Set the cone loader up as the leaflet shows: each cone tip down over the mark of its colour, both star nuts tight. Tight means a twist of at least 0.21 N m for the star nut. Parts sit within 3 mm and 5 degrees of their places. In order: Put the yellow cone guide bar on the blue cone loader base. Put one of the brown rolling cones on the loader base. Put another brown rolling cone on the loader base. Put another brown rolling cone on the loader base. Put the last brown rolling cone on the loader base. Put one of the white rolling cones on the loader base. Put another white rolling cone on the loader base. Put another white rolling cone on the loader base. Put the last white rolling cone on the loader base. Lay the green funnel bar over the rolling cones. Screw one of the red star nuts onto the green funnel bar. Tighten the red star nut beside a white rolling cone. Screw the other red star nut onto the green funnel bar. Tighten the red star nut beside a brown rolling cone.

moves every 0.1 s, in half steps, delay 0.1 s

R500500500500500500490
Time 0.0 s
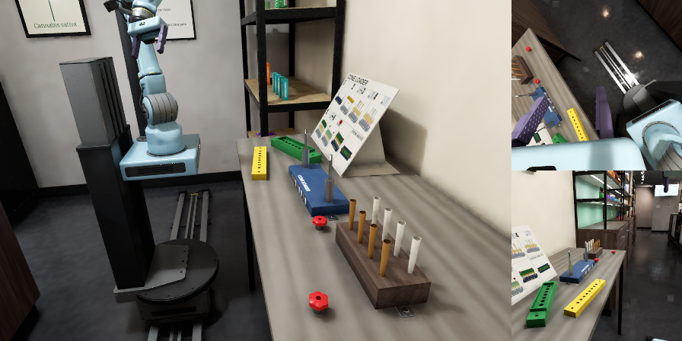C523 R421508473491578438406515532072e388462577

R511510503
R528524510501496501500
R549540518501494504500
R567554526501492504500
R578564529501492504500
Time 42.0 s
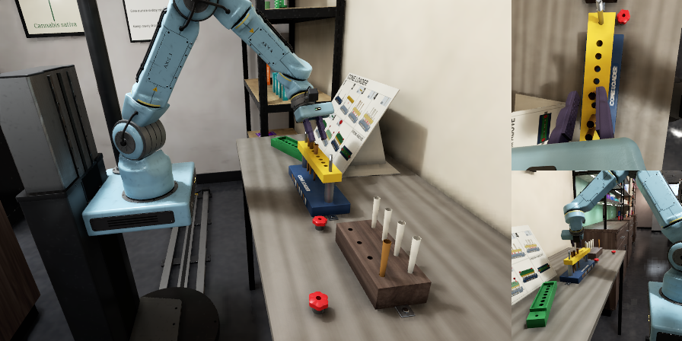C523 R538564450521582448407500463025e466474451

R504464436
R508476411
R509484397e484500458
R509490391
R510494389
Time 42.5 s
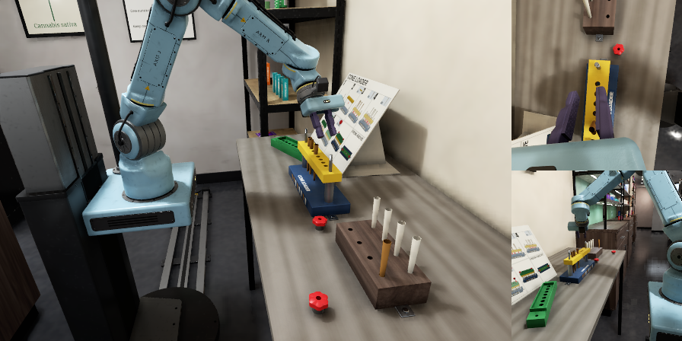C523 R540557427521583448407501464025e461473443

R509498391
R509502391
R508504390
R509506391500500500500e503522446
R510508389e507528442
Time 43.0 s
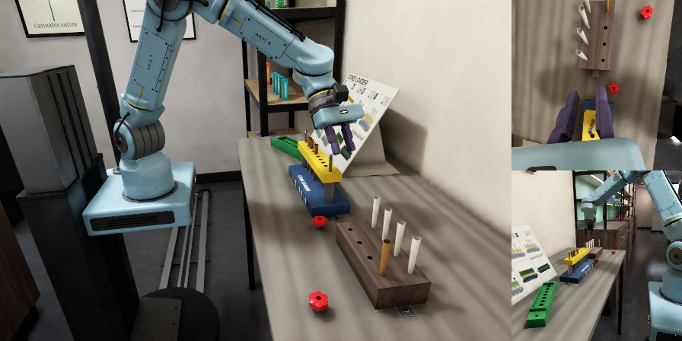C523 R543558397521583448407501464025e460477431

R511510390e507530445
R509512391e508532447
R508516393e510536445
R509520391e511542444
R511522396e514548444
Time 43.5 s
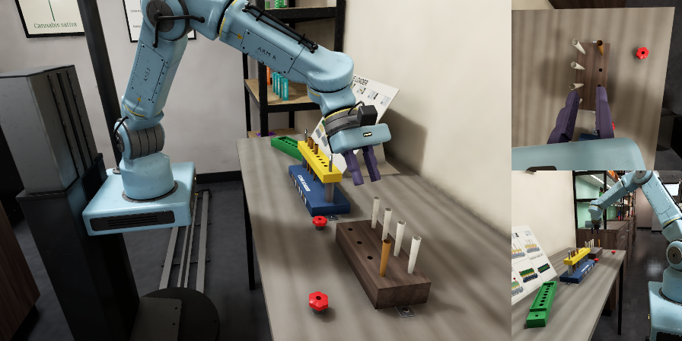C523 R546561368521583448407501464025e463486415

R509530403499500501500e514550447
R507536415
R505536446
R503532476
R502520496
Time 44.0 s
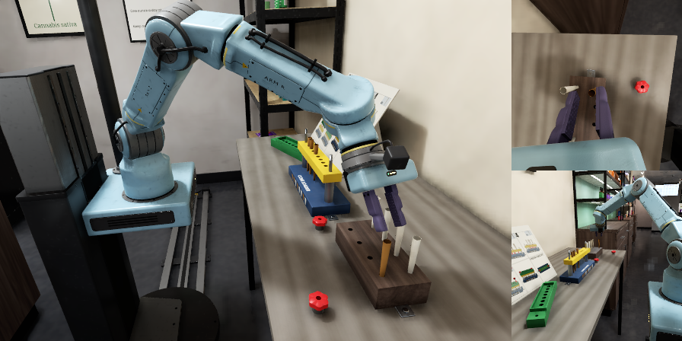C523 R547570349521583448407500464025e467497405

hold
hold
hold
R503516500
R507534502
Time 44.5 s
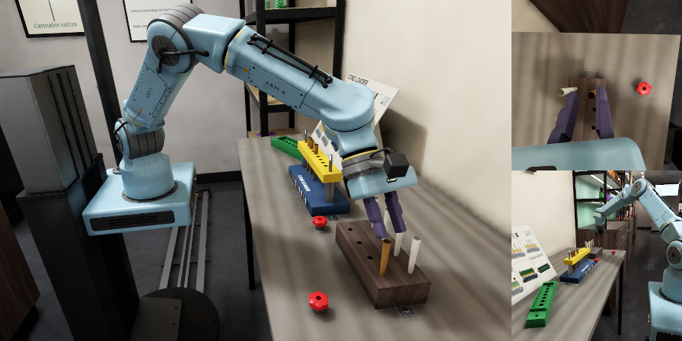C523 R547572349521582447407500464025e467498405

R508538503
R507528505
R503514500
hold
hold
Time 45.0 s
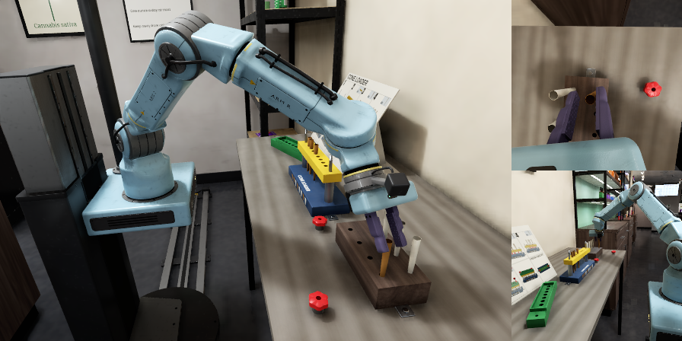C523 R549579350521582447407500464025e470501404

R500500500500500500485
hold
hold
hold
R501500501500500500497
